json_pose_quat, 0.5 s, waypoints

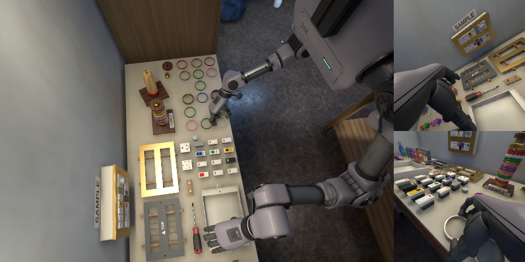R 252 -100 5, -12 46 -88, 98 17 -4, 35, tips 16 12 112, 24 81 113, 5 44 74, -11 40 66, -27 38 59. L 433 359 258, 0 0 -100, -100 0 0, 96, tips 15 12 123, 26 -105 124, 5 -106 125, -16 -106 122, -40 -102 103. Base. Camera 505 304 1062, -11 -34 -93, -95 30 0
{"right": {"position": [0.252, -0.100, 0.005], "rotation": [0.200, -0.628, -0.739, -0.140], "gripper": 0.035, "thumb": [0.016, 0.012, 0.112], "index": [0.024, 0.081, 0.113], "middle": [0.005, 0.044, 0.074], "ring": [-0.011, 0.040, 0.066], "little": [-0.027, 0.038, 0.059]}, "left": {"position": [0.433, 0.359, 0.258], "rotation": [0.000, -0.707, 0.707, 0.000], "gripper": 0.096, "thumb": [0.015, 0.012, 0.123], "index": [0.026, -0.105, 0.124], "middle": [0.005, -0.106, 0.125], "ring": [-0.016, -0.106, 0.122], "little": [-0.040, -0.102, 0.103]}, "base": [0.000, 0.000, 0.000]}

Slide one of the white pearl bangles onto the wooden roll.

{"right": {"position": [0.254, -0.101, 0.030], "gripper": 0.016, "thumb": [0.015, 0.018, 0.113], "index": [0.024, 0.075, 0.115], "middle": [0.005, 0.044, 0.070], "ring": [-0.011, 0.041, 0.062], "little": [-0.027, 0.038, 0.056]}}
